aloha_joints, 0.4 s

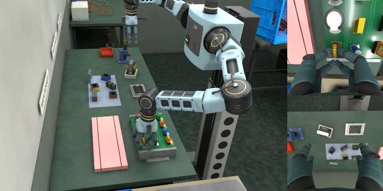R joints 116 85 -104 127 -81 98 133, 360 -322 277, 0 0 -100, 0 100 0, 112, tips 19 -66 131, 19 66 131, -19 66 131, -19 -66 131. L joints 37 76 -59 113 -110 73 -144, 399 340 64, 4 -2 -100, -100 1 -4, 6, tips 18 10 130, 19 -12 130, -19 -5 130, -19 5 130. Torso joints 745. Base. Camera 596 1181 826, -18 -83 -52, -98 19 4
[0.650, 1.318, -1.032, 1.967, -1.917, 1.277, -2.515, 0.06, 0.018, 0.010, 0.130, 0.019, -0.012, 0.130, -0.019, -0.005, 0.130, -0.019, 0.005, 0.130, 2.029, 1.478, -1.815, 2.222, -1.407, 1.714, 2.322, 1.00, 0.019, -0.066, 0.131, 0.019, 0.066, 0.131, -0.019, 0.066, 0.131, -0.019, -0.066, 0.131, 0.745, 0.000, 0.000, 0.000]

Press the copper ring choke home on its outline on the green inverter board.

[0.638, 1.297, -1.044, 1.939, -1.935, 1.263, -2.520, 0.00, 0.018, -0.007, 0.121, 0.019, 0.014, 0.115, -0.019, 0.021, 0.113, -0.019, -0.020, 0.113, 2.028, 1.469, -1.815, 2.215, -1.405, 1.713, 2.323, 1.00, 0.019, -0.066, 0.131, 0.019, 0.066, 0.131, -0.019, 0.066, 0.131, -0.019, -0.066, 0.131, 0.744, 0.000, 0.000, 0.000]
